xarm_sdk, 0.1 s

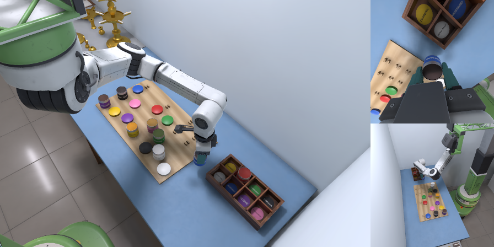R 666 -121 114, -1 1 -100, -67 -75 0, 49. Base. Camera 279 -462 935, 42 47 -78, 77 -64 3
arm.set_servo_cartesian([666.3, -121.2, 114.2, -180.0, 0.5, -41.7])
arm.set_gripper_position(440)
base.move(0.0, 0.0, 0.0)

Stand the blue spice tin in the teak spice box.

arm.set_servo_cartesian([677.6, -173.6, 120.9, -179.7, 0.0, -42.2])
arm.set_gripper_position(366)
